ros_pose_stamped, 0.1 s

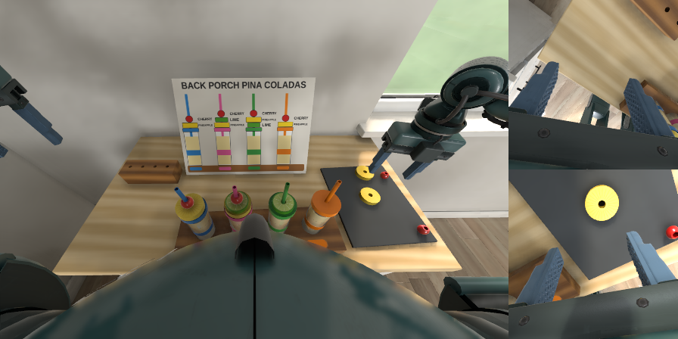R 374 -336 149, 0 0 -100, -24 -97 0, 69. L 339 412 269, -1 0 -100, 42 -91 0, 71. Base. Head 0 50. Camera 106 0 472, 64 0 -77, 0 -100 0
right_pose: {position: {x: 0.3740, y: -0.3364, z: 0.1494}, orientation: {x: 0.993, y: -0.119, z: -0.002, w: 0.002}}
right_gripper: {position: 0.0690}
left_pose: {position: {x: 0.3385, y: 0.4123, z: 0.2688}, orientation: {x: -0.976, y: -0.216, z: 0.003, w: 0.001}}
left_gripper: {position: 0.0715}
base: {forward: 0.0000, left: 0.0000, turn_left: 0.000}
head: {pan: 0.002, tilt: 0.872}

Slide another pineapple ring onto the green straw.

right_pose: {position: {x: 0.3810, y: -0.3543, z: 0.1014}, orientation: {x: 0.992, y: -0.127, z: -0.002, w: 0.005}}
left_pose: {position: {x: 0.3385, y: 0.4123, z: 0.2688}, orientation: {x: -0.976, y: -0.216, z: 0.003, w: 0.002}}
base: {forward: -0.0001, left: 0.0000, turn_left: 0.000}
